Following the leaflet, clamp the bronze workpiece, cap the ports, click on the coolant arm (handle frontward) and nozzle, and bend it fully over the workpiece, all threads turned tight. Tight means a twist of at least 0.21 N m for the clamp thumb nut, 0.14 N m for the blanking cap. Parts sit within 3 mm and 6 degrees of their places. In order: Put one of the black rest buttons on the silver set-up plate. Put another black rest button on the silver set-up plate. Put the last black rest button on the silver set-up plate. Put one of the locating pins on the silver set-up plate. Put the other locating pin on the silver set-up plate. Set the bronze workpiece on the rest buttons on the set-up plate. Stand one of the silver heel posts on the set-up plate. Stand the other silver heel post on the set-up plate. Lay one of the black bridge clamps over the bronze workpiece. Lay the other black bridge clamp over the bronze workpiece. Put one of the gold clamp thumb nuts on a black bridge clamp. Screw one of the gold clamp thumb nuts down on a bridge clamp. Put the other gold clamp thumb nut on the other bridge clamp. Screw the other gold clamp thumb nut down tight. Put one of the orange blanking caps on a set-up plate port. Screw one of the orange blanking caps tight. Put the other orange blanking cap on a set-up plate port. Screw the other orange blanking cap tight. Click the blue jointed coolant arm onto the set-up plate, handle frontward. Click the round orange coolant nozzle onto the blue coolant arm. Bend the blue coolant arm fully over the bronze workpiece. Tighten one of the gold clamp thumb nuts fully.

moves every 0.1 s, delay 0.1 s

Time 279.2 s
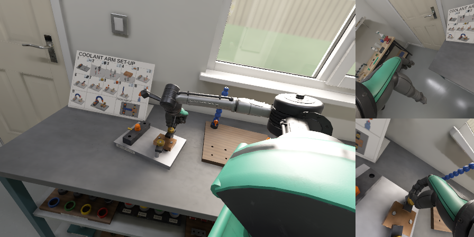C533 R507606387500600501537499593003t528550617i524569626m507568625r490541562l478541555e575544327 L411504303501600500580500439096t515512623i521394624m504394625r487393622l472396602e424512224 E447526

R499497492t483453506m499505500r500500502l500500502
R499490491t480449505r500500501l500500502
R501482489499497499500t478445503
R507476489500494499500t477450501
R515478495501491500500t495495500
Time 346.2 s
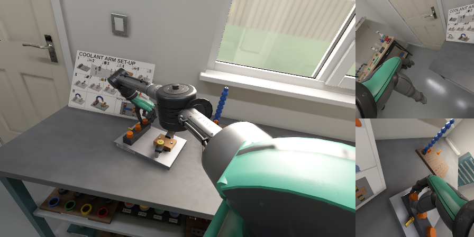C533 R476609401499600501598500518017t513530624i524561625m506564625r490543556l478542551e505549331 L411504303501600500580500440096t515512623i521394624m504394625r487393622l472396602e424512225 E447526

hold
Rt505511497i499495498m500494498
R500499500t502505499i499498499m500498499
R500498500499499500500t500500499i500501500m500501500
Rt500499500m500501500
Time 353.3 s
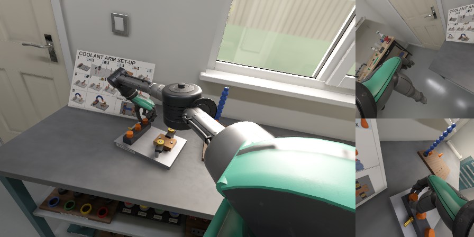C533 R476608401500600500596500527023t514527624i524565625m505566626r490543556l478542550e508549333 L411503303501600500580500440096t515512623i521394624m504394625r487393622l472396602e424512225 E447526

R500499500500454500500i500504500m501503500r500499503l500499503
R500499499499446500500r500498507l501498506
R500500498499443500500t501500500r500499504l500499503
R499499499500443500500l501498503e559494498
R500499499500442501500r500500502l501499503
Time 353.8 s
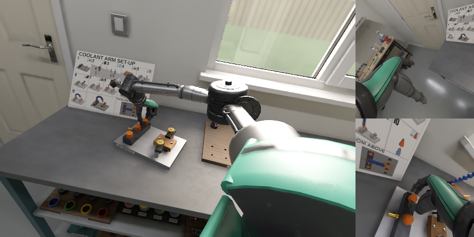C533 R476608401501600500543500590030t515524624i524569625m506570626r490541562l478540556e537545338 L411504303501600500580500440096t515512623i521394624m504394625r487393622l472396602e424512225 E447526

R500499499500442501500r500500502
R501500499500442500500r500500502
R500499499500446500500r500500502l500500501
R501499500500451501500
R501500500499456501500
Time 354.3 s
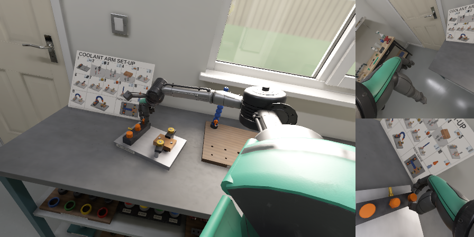C533 R476608400501600500449501586030t515524624i524569625m506570626r490541565l479539559e558544335 L411504303501600500580500439096t515512623i521394624m504394625r487393622l472396602e423512225 E447526

R501499501499458501500
R500499501500459501500e492500503
R500499501500458501500
R499499501500455501500
R499500500499452501500
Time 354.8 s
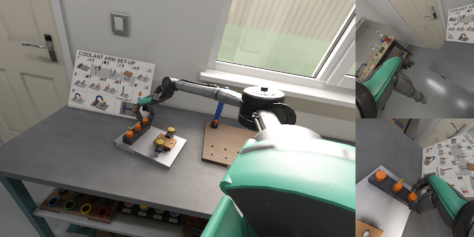C533 R477608400501600500404501530030t515524624i524569625m506570626r490541565l479539559e558545335 L411503303501600500580500440096t515512623i521394624m504394625r487393622l472396602e424512225 E447526

R499500499499455501500
R500500499499460500500
R500500499500473500500
R500500498
hold
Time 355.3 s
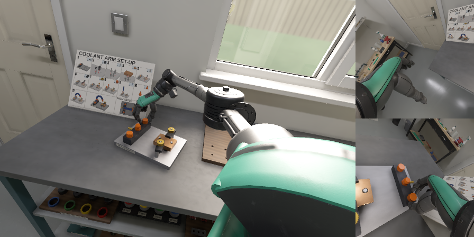C533 R477608400500600500406500466030t515524624i524569625m506570626r490541565l479539559e536549338 L411503303501600500580500440096t515512623i521394624m504394625r487393622l472396602e424512225 E447526

hold
hold
Rt500504500i500496500m500496500
R499500500500501500500t500505500i500495500m500494500
Ri500495500
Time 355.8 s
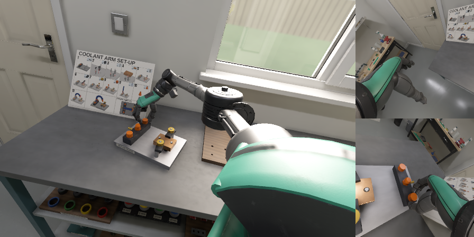C533 R477608400500600500406500466027t515526624i524567625m506568626r490541565l479539559e535549338 L411503303501600500580500439096t515512623i521394624m504394625r487393622l472396602e424512225 E447526

R501499500500502500500t500504500i500495500m500494500
R501499500500502500500t500499500i500495500m500494500
R500499500500504500500i500497500m500497500
R500500500500514500500t501505499i499497499m500497498
R501500501500527500500t501513497i499497498m500497497r500500497l500501498
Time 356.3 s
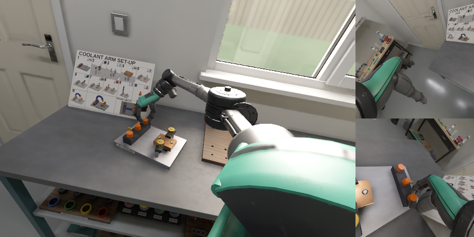C533 R476608400500600500404500471021t515526625i524562626m506562626r490541565l479539559e537549338 L411503303501600500580500439096t515512623i521394624m504394625r487393622l472396602e424512225 E447526

R501499500500538500500t502517495i499495498m500495497l501500497
R501499500500545500500i499494498r500500497l501501497
R500498500501546501500t501514496i499492498m500493497r500500497l501501497
R499498500501544501500t501513497
R498498500500542501500r500500497l500500498
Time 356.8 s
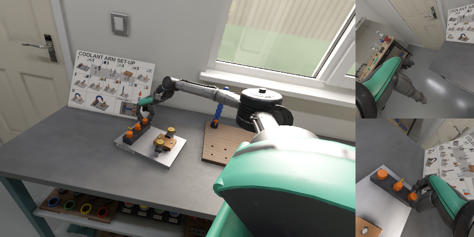C533 R477608400501600500408501539017t515530624i524563625m506563625r490541561l479540555e557546335 L411503303501600500580500439096t515512623i521394624m504394625r487393622l472396602e424512225 E447526

R498498501500541501500r500500497l500500498
R498498501500542500500
R499498501500544500500t504515496i499494498m499494498r500501497l500501498
R498498501501550500500e481497506
R498498501501555500500
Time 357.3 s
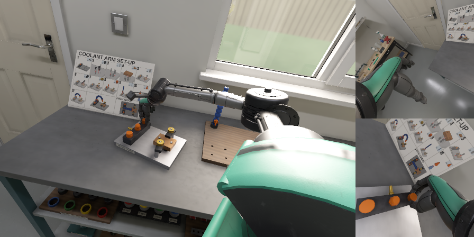C533 R476608400500600499458501591017t514529624i524561625m506562625r490541558l479540552e560545335 L411503303500600500580500440096t515512623i521394624m504394625r487393622l472396602e424512225 E447526

R498498502501557500500m500495498r499501499l500501499
R498499502500558499500
R498499502500558499500e443501505
R499499501500558499500
R499499501500555499500t507516496i499496499r500501499
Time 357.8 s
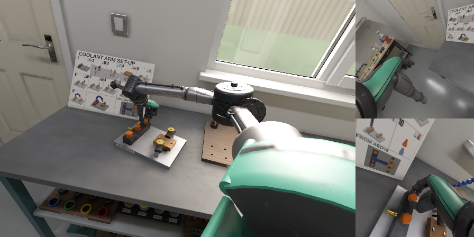C533 R476609401499600500553500585017t512529624i524560625m506561625r490542556l478542551e540546339 L411503303500600500580500440096t515512623i521394624m504394625r487393622l472396602e424512225 E447526

R499500501499552499500
R499499500499544500500
R499500500499535500500t509516496m500494498
R500500500499526500500
hold
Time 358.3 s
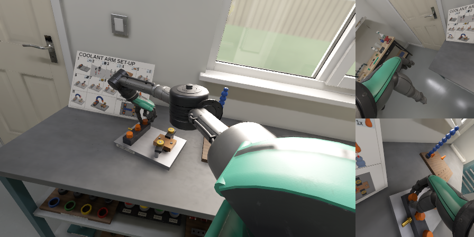C533 R476608401499600500597500525017t512530624i524561625m505563626r490543556l478542551e512549334 L411504303500600500580500440096t515512623i521394624m504394625r487393622l472396602e423512225 E447526

R500500500500505499500
Ri498493498m500492497
hold
Rt507512496i499494498m500493497
R500500500499500501500t503505499i500498499m500497499
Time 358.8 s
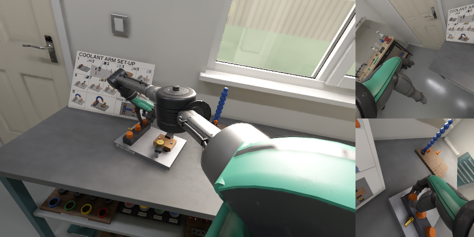C533 R476608401500600501598499518017t514530625i523562625m505563626r490543556l478542551e505550331 L411504303500600500580500440096t515512623i521394624m504394625r487393622l472396602e423512225 E447526

R500500500499499501500t499500500i501500500m500501500
Rt500499500i500501500m500502500
R499500500499498500500t500499500i500502500m500502500
R499500499499489500500t501498500i500503500m500502500
R499500499499478500500t501496500i500505500m500504500r500500501e539493515
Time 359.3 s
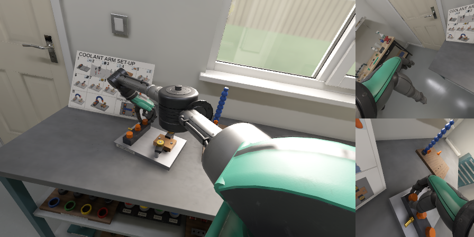C533 R476608401500600501598500520022t513528625i524563625m505566626r490543556l478542551e506550331 L411504303501600500580500439096t515512623i521394624m504394625r487393622l472396602e424512225 E447526

R501499500500465500500i500505500m501505499r500499502l500500503
R501500499500454500500t501497500r500498506l500499503
R500499499500447500500t501499500m501501500r500499504l501498506
R499499498499444500500r500497504l500499504
R499499499499443500500r500498504l500500503e556493498
